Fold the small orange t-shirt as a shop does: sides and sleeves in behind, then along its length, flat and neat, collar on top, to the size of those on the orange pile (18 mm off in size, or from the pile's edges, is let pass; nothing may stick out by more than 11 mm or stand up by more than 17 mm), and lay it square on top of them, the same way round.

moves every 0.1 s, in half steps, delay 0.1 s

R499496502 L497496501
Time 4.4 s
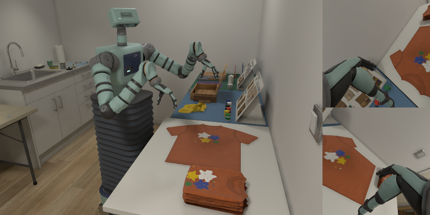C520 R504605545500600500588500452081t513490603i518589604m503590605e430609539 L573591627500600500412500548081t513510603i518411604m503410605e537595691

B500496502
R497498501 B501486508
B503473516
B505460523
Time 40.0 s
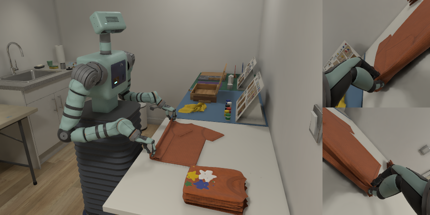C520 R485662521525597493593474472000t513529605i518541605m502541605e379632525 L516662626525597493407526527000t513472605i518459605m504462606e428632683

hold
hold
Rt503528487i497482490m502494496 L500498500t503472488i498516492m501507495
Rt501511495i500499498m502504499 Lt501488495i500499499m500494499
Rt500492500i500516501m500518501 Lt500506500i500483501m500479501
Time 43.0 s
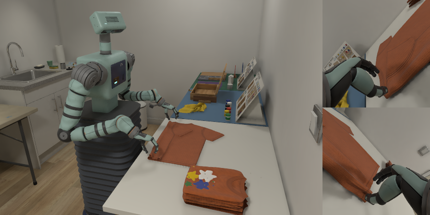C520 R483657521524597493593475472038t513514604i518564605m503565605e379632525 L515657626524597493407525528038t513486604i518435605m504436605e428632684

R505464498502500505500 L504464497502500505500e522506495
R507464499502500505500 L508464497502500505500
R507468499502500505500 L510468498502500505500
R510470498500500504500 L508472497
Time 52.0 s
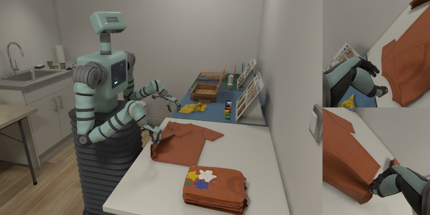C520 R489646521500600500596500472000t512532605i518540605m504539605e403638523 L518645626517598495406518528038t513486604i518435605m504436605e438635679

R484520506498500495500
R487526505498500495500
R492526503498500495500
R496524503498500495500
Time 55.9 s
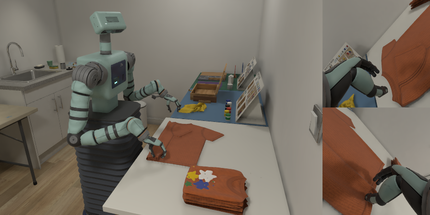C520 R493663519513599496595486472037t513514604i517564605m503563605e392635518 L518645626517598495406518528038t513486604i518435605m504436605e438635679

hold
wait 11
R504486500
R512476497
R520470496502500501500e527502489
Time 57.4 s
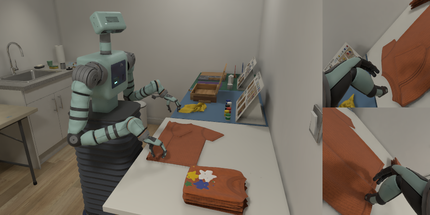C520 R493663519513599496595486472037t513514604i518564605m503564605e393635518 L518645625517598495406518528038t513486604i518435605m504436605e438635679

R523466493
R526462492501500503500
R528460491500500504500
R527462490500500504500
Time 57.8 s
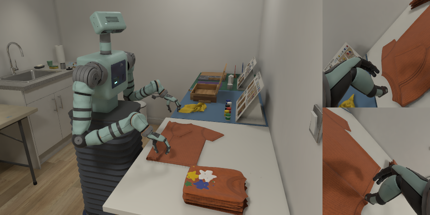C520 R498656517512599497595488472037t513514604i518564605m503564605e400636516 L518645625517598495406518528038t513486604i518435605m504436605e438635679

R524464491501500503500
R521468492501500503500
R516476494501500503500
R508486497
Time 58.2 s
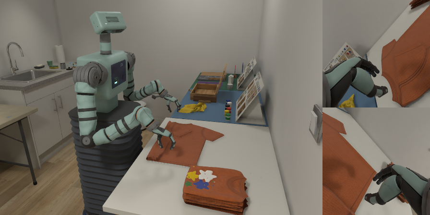C520 R504648515509600498595491472037t513514604i518564605m503564605e410636515 L518645625517598495406518528038t513486604i518435605m504436605e438635679

hold
hold
hold
hold
R505496498t500503500i500497500m501498501 L511498490t500499500
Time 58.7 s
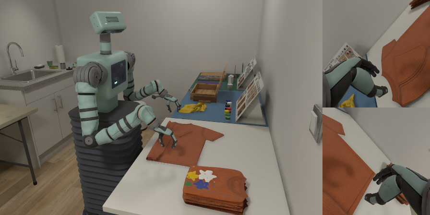C520 R505647515508600498595491472037t513514604i518564605m503564605e412636515 L518645625517598495406518528038t513486604i518435605m504436605e438635679

R513496495499500502500t500504500m501500501 L526498481501500503500i500501500
R519498493t501513498i499492499m500496500 L533498478
R519498491t500502500i500498500m500499500 L533496476501500503500
R519498493502500501500t499498500i500501500m500498500 L534496474501500503500
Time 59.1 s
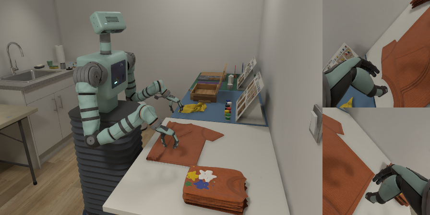C520 R508647514508600497596492472030t513519604i518560605m504563606e415636515 L523645622516599495406516528037t513485604i518436605m504436605e443636675

R520498494t499495501 L537496473
R521500492501500503500 L540496472499500502500
R521498492 L543496469501500503500
R524500491 L547496467501500503500
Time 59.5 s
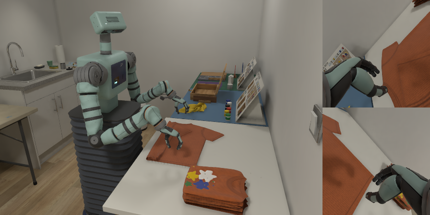C520 R513647512506600499596494472031t513518605i518561605m504561605e420635514 L531645616513599496405514528037t513485604i518436605m504436605e453637668

R527502490499502502500 L550496464501500503500
R527502490 L551496462501500503500e559488468
R528502491501500503500 L554496461501500503500e567480480
R528502491 L555496462501500503500e570474487
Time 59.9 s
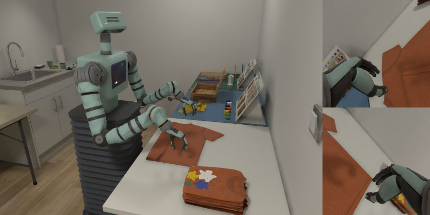C520 R518648510505600498596495471031t513517605i518561605m504561605e426633513 L541645609511599497405511529037t513485604i518436605m504436605e466636660

R527504490 L558498461501500503500e568472481
R527506490499500502500 L558500461501500503500e562472472
R529508489501500503500 L559500459500500504500
R529512489 L560506457500500504500
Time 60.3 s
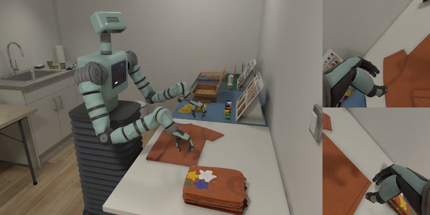C520 R525650508503600499596497471031t513517605i518561605m504561605e432631512 L556645599507600498404508529037t513485604i518436605m504436605e481630655

R527516490500500500500 L562514458501500503500
R523518493499500502500 L558520461501502503500e552456469
R520518494 L553522463501502503500e555450477
R515516496502500501500 L546524468499500502500e547454476
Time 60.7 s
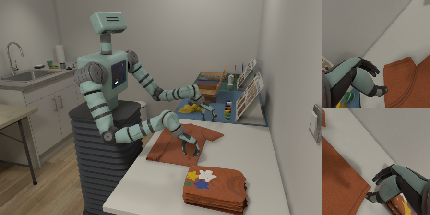C520 R532654506501600499596499471031t513517605i518561605m504561605e437629511 L570649590503600500404503529037t513485604i518436605m504436605e493621647

R511516496 L540526477498498504500
R508516497500500500500 L531524481
R505516498 L523524484501500503500
R502514501 L516526490
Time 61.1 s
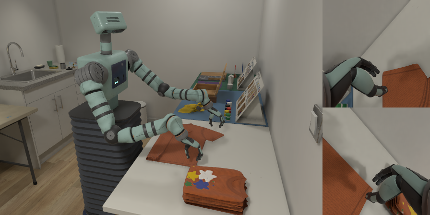C520 R535659505500600500596500471031t513517605i518561605m504561605e440628510 L579655584500600500404500529037t513485604i518436605m504436605e501612640

R502514501 L512528493
R502514501 L509530495
R500514500 L505530498
R499508502 L502518501
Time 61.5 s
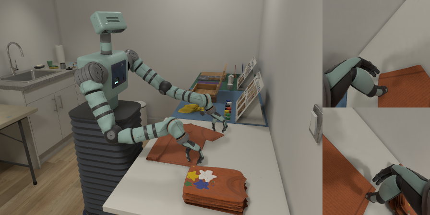C520 R536663504500600500596500471031t513517605i518561605m504561605e440628510 L583662582499600500404499529037t513485604i518436605m504436605e503608635

hold
hold
hold
hold
hold
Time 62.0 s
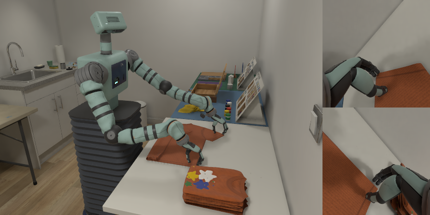C520 R536664504500600500596500471031t513517605i518561605m504561605e440628511 L583665582500600500404500529037t513485604i518436605m504436605e504607633

L496496500
hold
hold
L496496503
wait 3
R497500501 L497500501
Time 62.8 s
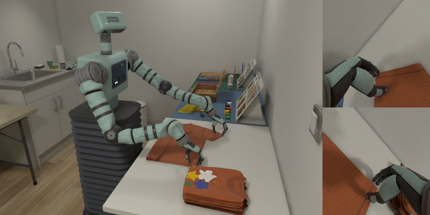C520 R536664504500600500596500471031t513517605i518561605m504561605e440628511 L583664582500600500404500529037t513485604i518436605m504436605e503607634

R497502501 L497502501
R499502502 L497500501
R499500502 L497500501
L496500503
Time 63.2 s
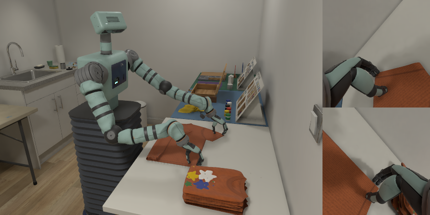C520 R536665505500600500596500471031t513517605i518561605m504561605e440628511 L583665582500600500404499529037t513485604i518436605m504436605e503607633

R497498501 L496500503
R497500501 L498502504
L497502501
L497502501
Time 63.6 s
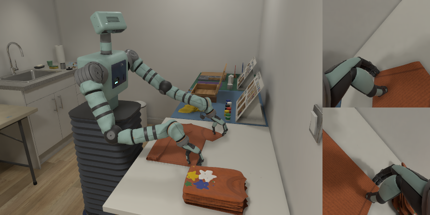C520 R536666505500600500596500471031t513517605i518561605m504561605e440628511 L583666582500600500404500529037t513485604i518436605m504436605e503607633

R500498500 L497502501
R500500500
R499502502 L496502503
hold
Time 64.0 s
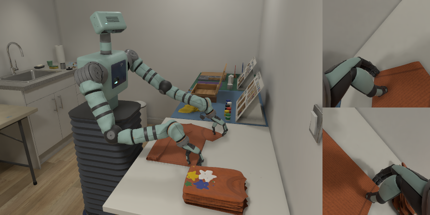C520 R536666504500600500596500471031t513517605i518561605m504561605e440628511 L583667582500600500404500529036t513485604i517437605m503436605e503607632

Li501500500
hold
Lt500499500
Rt500506500i500495500m500494500 Lt500495500i500505500m500505500
R497496501 L494502504
R495496502t500506500i500495500m500494500 Lt500495500m500505500
R495498502t500505500i500495500m500494500 L491504505t500495500i500504500m500505500
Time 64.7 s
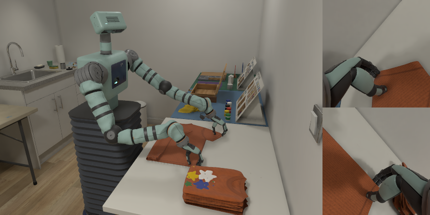C520 R536666505500600500596500471024t513521605i518558605m504557606e440628511 L583667582500600500404500529031t513483605i518439605m504440605e503607633

R496500503t500505500i500495500m500494500 L491502505i500504500m500505500
R496502503t500505500i500495500m500494500 L493502506t500496500i500504500m500505500
R496504503t500506500i500494500m500494500 L494504504t500495500i500504500m500505500
R496504500t500506500i500494500m500494500 L492504503i500504500m500505500
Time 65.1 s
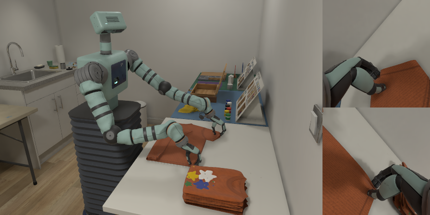C520 R535667505500600500596500471013t512526605i518552605m504550606e439628511 L582667582500600500404500529022t513479605i518443605m504445605e503608634

R496504500t500507500i500494500m500494500 L492504503t500495500i500504500m500505500
R496504500t500507499i500494499m500494499 L494504504t500495500i500504500m500505500
R497504501t500504499i500494499m500493499 Lt500495500i500504500m500505500
Rt500502499i500494499m500493499 Lt500495500i500504500m500505500
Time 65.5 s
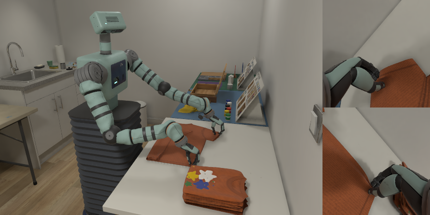C520 R534667505500600500596500471002t512530606i518546606m504544606e438628511 L581667582500600500404500529011t513474605i518448605m504451605e502609635

Ri500494499 Lt500494500i500504500m500505500
R498502499t501504499m500497498 Lt500494499i500504500m500505500
Rt502516495i499492497m501494496 Lt500493499i500504500m500505500
Rt503527489i498486493m501490494 Lt500495499i500505500m500506499
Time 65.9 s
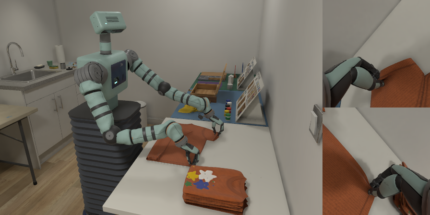C520 R534667505500600500596500471001t512528605i518542606m503541607e438628511 L581667582500600500404500529003t513470605i518453605m504456606e502609635

Rt504534484i497481490m501487493 L496504503t500498500i500505500m500503500
Lt500498499i500506499m500501499
Li500506498
Rm501486492 Lt501485495i499508497m500506497
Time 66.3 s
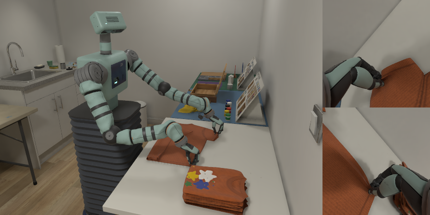C520 R534667505500600500596500471000t512530605i518542605m504542607e438629511 L581667582500600500404500529000t512470605i518457606m503458606e502610635

Lt503474490i498514494m501509496
Ri498481490 Lt504467484i497519490m501512494
hold
Lt504467483
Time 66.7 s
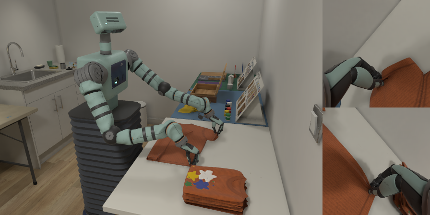C520 R534667505500600500596500471000t512530605i518542605m503542607e438629511 L581667582500600500404500529000t512469605i518458606m504460606e502610635

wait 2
R497500501 L496498503
R497498501 L496492503498502499500
R497494501499500497500 L495486502499502497500
R496492500 L492478503499500497500
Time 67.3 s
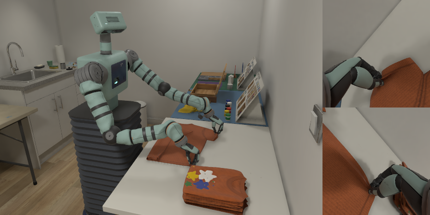C520 R534667505500600500596500471000t512530605i517542605m503542607e438629511 L581666583500600500404500529000t513468605i519458606m505459606e501610636

R496488500 L491474505499500497500
R495486502499500497500 L489474504499500497500
R495486502 L487472505499500497500
R494486504497500496500 L484470506500500496500e496510522
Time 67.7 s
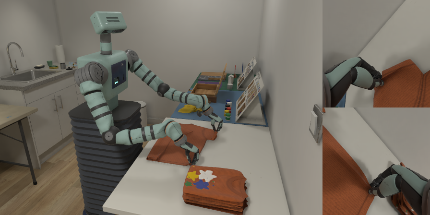C520 R534665505502600499596498471000t512530605i517542605m503542607e437629511 L579662583502600499404502529000t513468605i519458606m505459606e500613639

R491486505498500495500 L477464507498500495500e494514528
R487484505499500493500 L471460511496500494500
R484482506497500492500 L461456513497500492500
R483482508497500492500 L455458516499500493500
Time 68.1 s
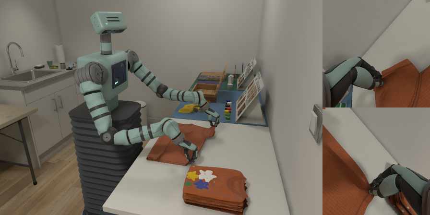C520 R532662506506600498595494471000t512530605i517542605m503542607e434630511 L575654584506600498405507529000t513468605i519458606m505459606e497617645

R483484508497500492500 L452464517499500493500
R482488505499500493500 L451470515496500494500
R484488506499500493500i498480490 L453476516498500495500
R484490506498500495500 L456480515498500495500
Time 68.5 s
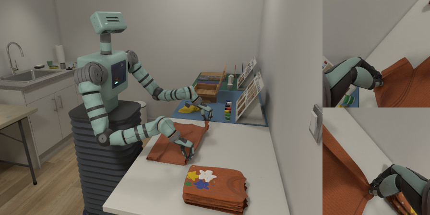C520 R529659507512599496595488471000t512530605i517542605m503542607e429632511 L565646587512599496405513529000t513468605i519458606m505459606e490624651

R483490508498500495500t505533483 L456484513498500495500
R482492505498500495500t505534483 L458486514498500495500
R485492504498500495500 L460488514500500496500
R487494505498500495500m502485491 L463490513500500496500
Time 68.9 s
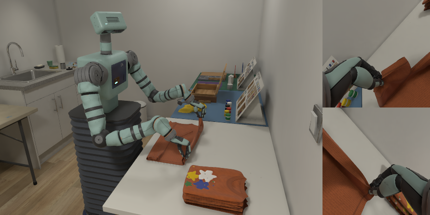C520 R526657508516599495594483471000t512530605i518541605m503542607e424633512 L555643590517598494406518529000t513468605i519458606m505459606e483628655

R487494505 L466494511499500497500e481510517
R487494505499500497500 L469496510499500497500
L481496507
hold
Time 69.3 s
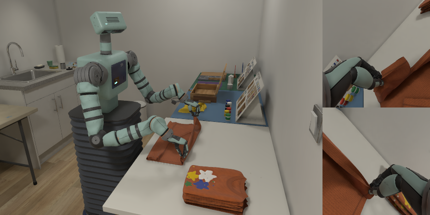C520 R523657509519598494594480471000t512530605i518541605m503542607e421634512 L548642593519598494406520529000t513468605i519458606m505459606e477631658

hold
hold
hold
hold
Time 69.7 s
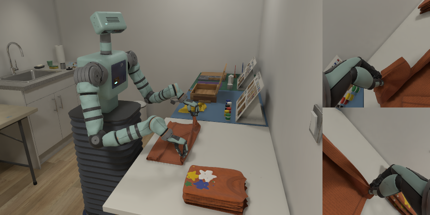C520 R523657509519598494594480472000t512530605i518541605m503542607e421634512 L547642593519598494406520529000t513468605i519458606m505459606e477631658

hold
L497498501
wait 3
R495498502499500497500 L491498505499500497500
R492498503 L481500507
R492498503499500497500 L476502509499500497500
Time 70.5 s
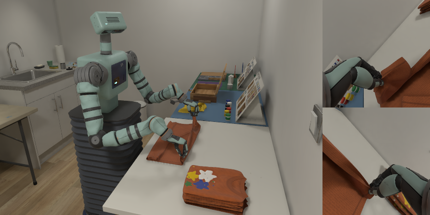C520 R523657509520598494594479472000t512530605i518541605m503542607e420634513 L547642593520598494407521529000t513468605i519458606m505459606e476632659

R490498502498500495500 L476502509499500497500
R490498502 L475506510499500497500
R490498502500500496500 L473506510498500495500
R489500504498500495500 L471510511498500495500
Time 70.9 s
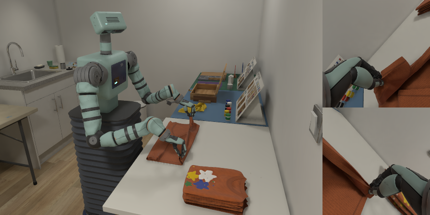C520 R521657509522597493593477472000t512530605i518541605m503542607e417635513 L542643595522597493407523529000t513468605i519458606m505459606e471633662

R489500504498500495500 L468512512500500496500
R489500504498500495500 L468512512498500495500
R488502503498500495500 L468514512498500495500
R488504503498500495500 L467518513
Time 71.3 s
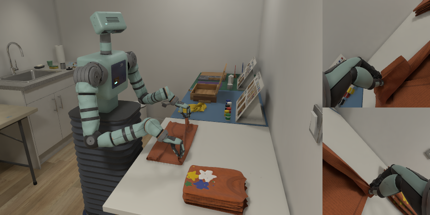C520 R519657510526596492592473472000t512530605i518541605m503543607e414635513 L535646597526596492408527528000t513468605i519458606m505459606e465635666

R489504504498500495500 L465522513497500496500e473500529
R489506504498500495500 L469522510498500495500
R492506503498500495500 L473524510500500496500
R493506501 L479522508499500497500
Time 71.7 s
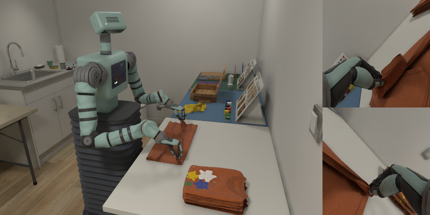C520 R517659510530595491591469472000t512530605i518541605m503543607e410636514 L528651599530595491409531528000t513468605i519458606m505459606e458636672

R495506502499500497500 L484520506499500497500
R495506502 L487518505499500497500
R495504502499500497500 L489518506499500497500
R495504502 L492516503
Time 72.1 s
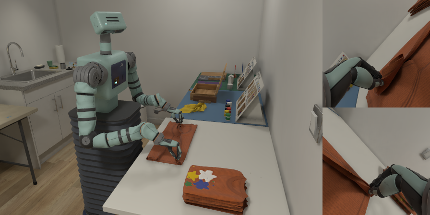C520 R516661510532594490590467473000t512530605i518541605m503543607e408636515 L525656600532594490410533528000t513468605i519458606m505459606e454636675

R496502503501500498500 L492514503
R497500501 L495508502
hold
hold
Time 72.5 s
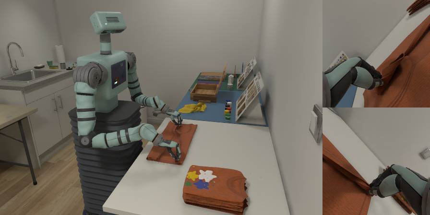C520 R516662511533594490590465473000t512530605i518541605m503543607e407636515 L524660601532594490410534527000t513468605i519458606m505459606e452635676

hold
hold
Rm502485492 L497496501499500497500t504468484
Rt503524489i499490495m501493494 Lt503478490i498511495m499504496
Rt501505497i500505500m500509500 Lt501498497i499493500m499491499
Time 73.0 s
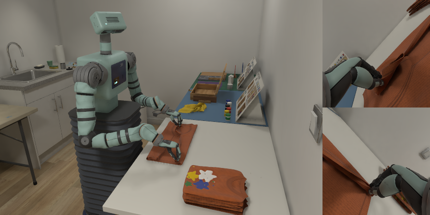C520 R516662510533594490590466473000t512530605i518541605m502542607e407636515 L524660601533594490410535527000t513468605i519457606m505459606e452635676

Rt501490499i499516501m501516498 Lt500513499i500484500m499484500
Rt500487500i500518500m500515499 Lt500516500i499483500m500485500
Rt500486500i499515499 Lt500515501i499486499m500486500
Rt500494500i500506499 Lt500507500i500494499m500493500
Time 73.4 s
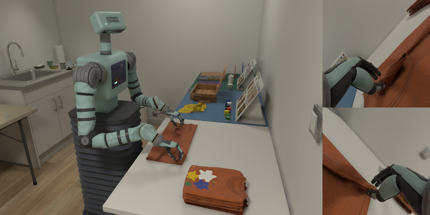C520 R516662510533594490590465473023t513522604i518557606m503558606e407636515 L524660601533594490410535527023t513479604i518442606m504444605e452635676

Lt500502500i500498500
hold
hold
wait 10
R500496500502500505500 L500498500501500507500
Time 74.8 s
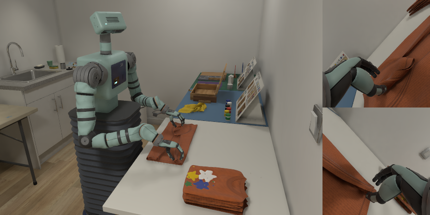C520 R516662510533594490590465473029t513518604i518560605m503560606e407636515 L524660601533594490410535527031t513483604i518438605m504439605e452635676

R502496501503500512500 L500498500505500513500
R502496501504500515500 L501500498504500515500
R502496501504500515500 L499500497504500515500
R499496502506500516500 L499498497506500516500
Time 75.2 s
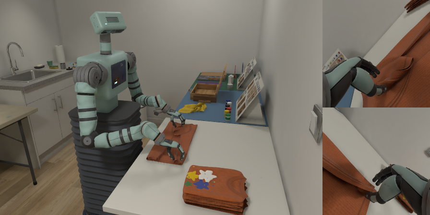C520 R516662511524597492592474472029t513518604i518560605m503560606e410636515 L524660600524597492407525528031t513483604i518438605m504439605e453636674

R499494502505500518500 L498498499507500519500e517500482
R500494500506500520500 L498500499507500519500
R502494501508500521500 L499500497506500520500
R502496501507500523500 L499500497507500523500
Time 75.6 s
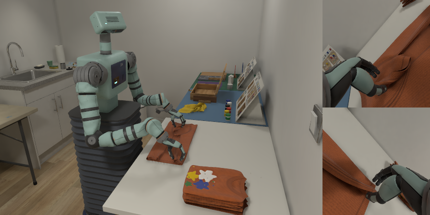C520 R516662511510599497595489471029t513518604i518560605m503560606e416635514 L523661600510599497405511529031t513483604i518439605m504439605e456636670

R500498500507500523500 L499500497509500524500
R497498501506500520500 L495500496508500521500
R496496503505502518500 L493498497506500516500
R491496505505502513500e516496499 L486496502505500513500e506502487
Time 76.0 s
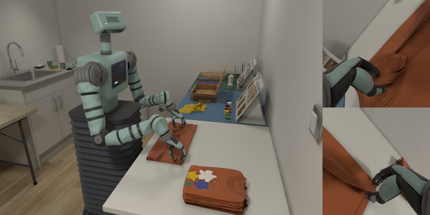C520 R515662511494600502595506471029t513518604i518560605m503560606e423634515 L522662599493600502405493529031t513483604i518439605m504439605e459637662

R487498505504500511500 L478498505504500511500e504500500
R482500505502498510500 L473498505502500510500e501500503
R481498507502500510500 L473498505502500510500e496500503
R481498507 L475498506e492500503
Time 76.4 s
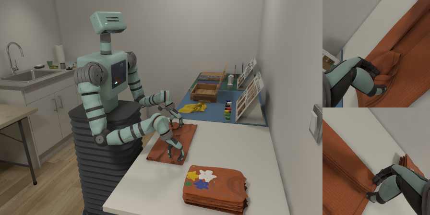C520 R512662512485599504595515471029t513518604i518560605m503560606e425634515 L517662600485599504406484529031t513483604i518439605m504439605e459637661

R484500506 L477498507501500503500
R484498506 L478498505
R484498506 L478498505
R484498506 L480498506
